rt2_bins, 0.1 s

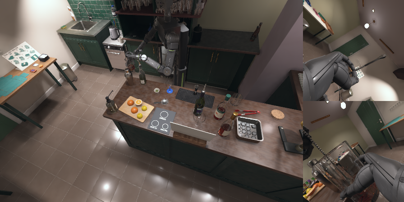R 522 -16 109, 10 98 -18, 100 -9 3, 81, tips 12 -9 103, 17 91 103, 2 90 106, -12 89 103, -23 88 85. L 525 2 280, 43 -87 23, -90 -43 4, 0, tips 15 -34 90, 16 -46 92, 5 -38 54, -9 -36 47, -18 -35 43. Base. Camera 537 1416 1141, -8 -61 -79, -96 26 -10

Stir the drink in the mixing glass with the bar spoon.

0 128 128 128 128 128 128 28 128 128 128 128 128 128 128 128 128 128 128 128 128 128 128 131 121 128 128 128 128 253 128 128 128 128 128 128 128 128 128 128 128 128 128 128 128 128 128 128
